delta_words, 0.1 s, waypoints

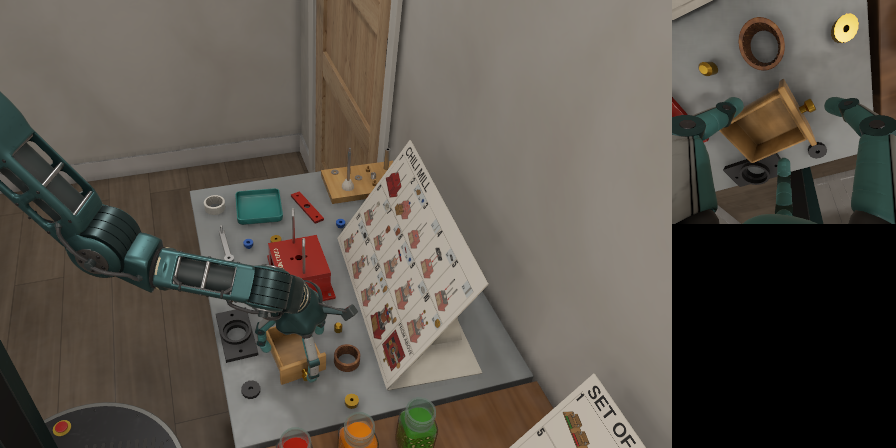R -43 968 719, 0 100 0, -59 0 -81, 106, tips 0 -61 153, 53 31 153, -53 30 153. Base. Camera 1025, 2 67 74, 100 -3 0

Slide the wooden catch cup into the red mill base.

R down 20 ccw 1 open 1t500500500i500500500m500500500
